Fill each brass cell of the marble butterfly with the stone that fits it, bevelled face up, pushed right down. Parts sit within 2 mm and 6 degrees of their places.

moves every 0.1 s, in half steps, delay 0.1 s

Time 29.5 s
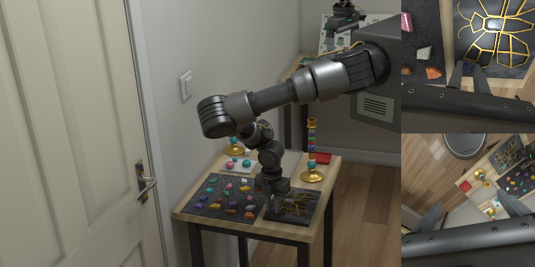C525 R608629663500600500422500437110e651547707 L538743605500600500584500445021e498638572

L500502500500500500510
hold
hold
hold
L502494499
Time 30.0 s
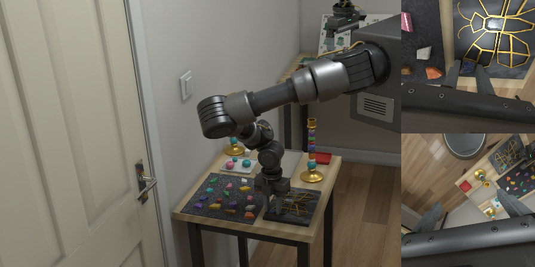C525 R608629663500600500422500437110e651547707 L538743605500600500584500445031e498638572

L502480499
L494472506500496500500
L481472519500488500500
L465480538500476500500
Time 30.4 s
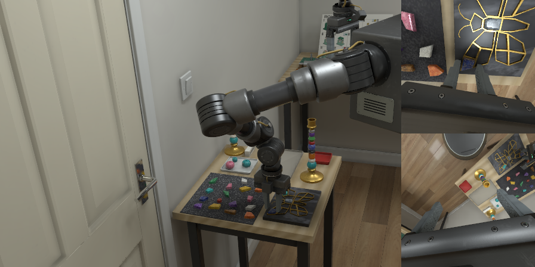C525 R608629663500600500422500437110e651547707 L536738606500600500586500448031e497634572

L445488555500466500500
L433494570499458498500
L425496577500454500500
L422498580500450500500e502488548
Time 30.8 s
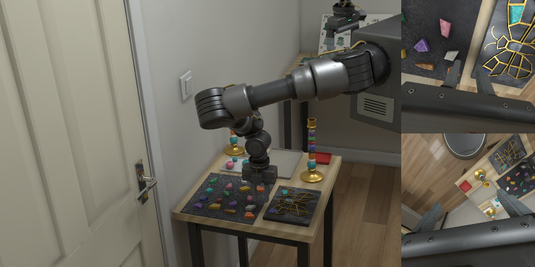C525 R608629663500600500422500437110e651547707 L525736618501600500596500471031e496631577

L424498580500450500500
L426500579501452502500
L428504574501456502500
L441510561500464500500
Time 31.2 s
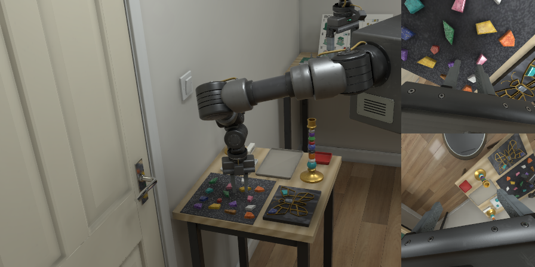C525 R608629663500600500422500437110e652547707 L509736635500600500600500507031e498631588

L458512542500472500500
L476510523501484502500
L489504510501494502500
L499500503
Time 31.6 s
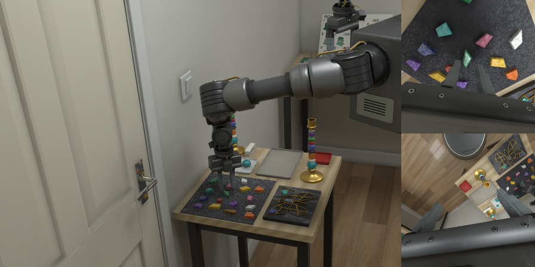C525 R607629663500600500422500437110e652547707 L501739643500600500597500524031e500633593

hold
hold
L500516500
L499530498
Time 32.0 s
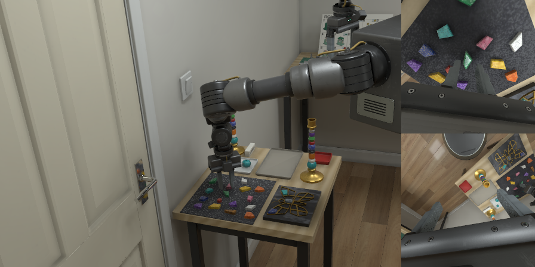C525 R608629663500600500422500437110e651547707 L501739643500600500597500524031e500634594

L501532497
L500524500
L500514500
hold
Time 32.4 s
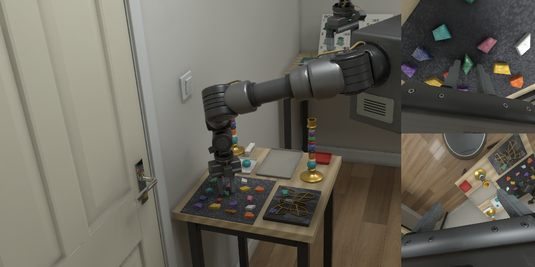C525 R608629663500600500422500437110e651547707 L501745643500600500597500524031e501637595

hold
hold
L500500500500502500480
hold
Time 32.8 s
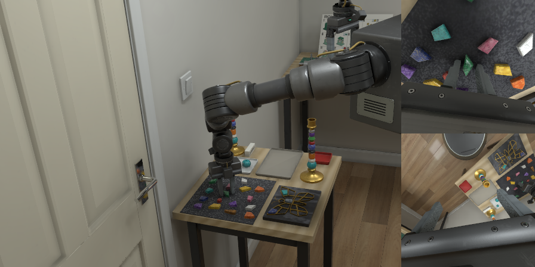C525 R608629663500600500422500437110e651547707 L501745643500600500597500524031e501637595

hold
hold
hold
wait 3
L500482500
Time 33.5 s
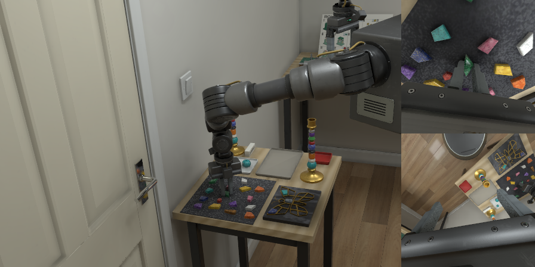C525 R608629663500600500422500437110e651547707 L501745643500600500597500523017e501637595

L504466499500498500500
L519460493500490500500
L538462487500478500500
L567472479498464501500
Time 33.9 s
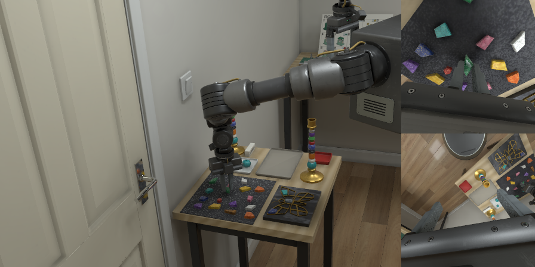C525 R608629663500600500422500437110e651547707 L503739642500600500596500528017e499633591

L591484470498450501500e498506482
L606494465500442500500e501512491
L615498464500436500500e506524498
L618500463499434498500e512534511
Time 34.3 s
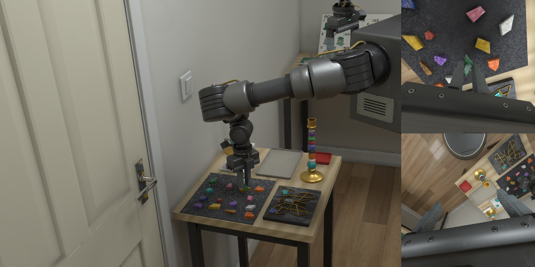C525 R608629663500600500422500437110e651547707 L523735636499600500579501561017e499636589

L618500463499434498500e516536522
L616500463500434500500e520534538
L616500463500434500500e526524563
L611506465500438500500e533522577
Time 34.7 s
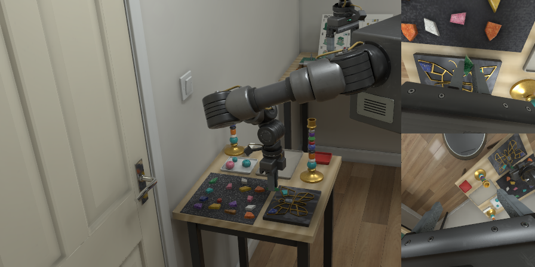C525 R607629662500600500422500437110e651547707 L548735627499600500541500591017e504643597

L598510470499444498500e539516582
L574516476499458498500e537520563
L552516484499470498500e531524540
L526512491e521520518
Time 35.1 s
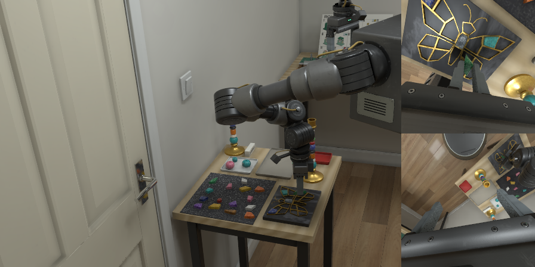C525 R608629663500600500422500437110e651547707 L568738621500600500504500600017e511648610

L507504495498496501500e506508506
Le503502501
hold
hold
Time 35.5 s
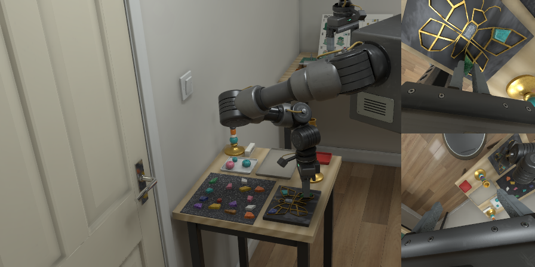C525 R607629663500600500422500437110e651547707 L569739621500600500502500600017e512649611

L500506500
L498512501
L498514501
L500512500502498499500
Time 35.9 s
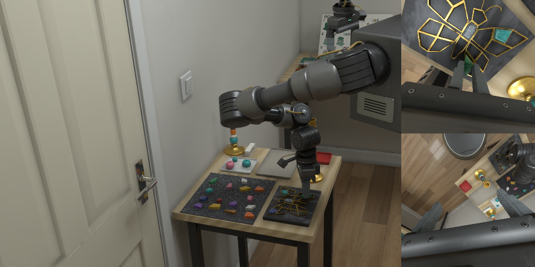C525 R608629663500600500422500437110e651547707 L568741621500600499503501600017e512650610

L500512500
L500510500500500500500
hold
hold
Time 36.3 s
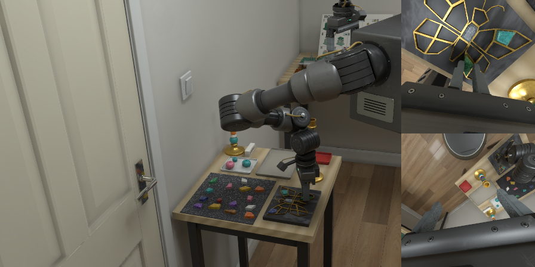C525 R608629663500600500422500437110e651547707 L568743621500600500502500600017e512651609

hold
L500500500
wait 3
L500500500500500500513
hold
hold
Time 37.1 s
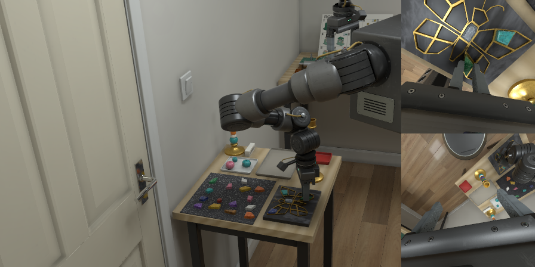C525 R608629663500600500422500437110e651547707 L568743621500600500502500600029e512651609

hold
L500496500
L500484500
L495474504500498500500
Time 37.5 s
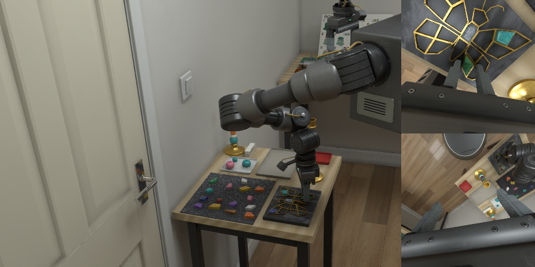C525 R608629663500600500422500437110e651547707 L568741621500600500502500600030e512650609

L481474513500494500500
L462480524500486500500
L437488537500478500500
L417492548500472500500
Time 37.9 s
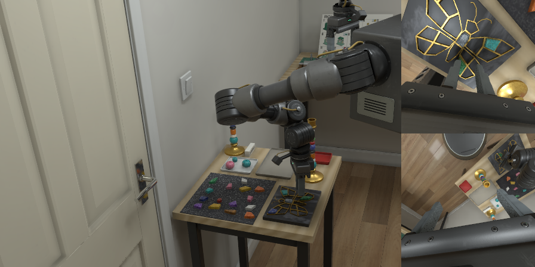C525 R608629663500600500422500437110e651547707 L560737626500600500492500600030e508644606

L407496554500468500500
L402498558500466500500e477466470
L402498558500466500500e482470479
L403498557500466500500e490480489
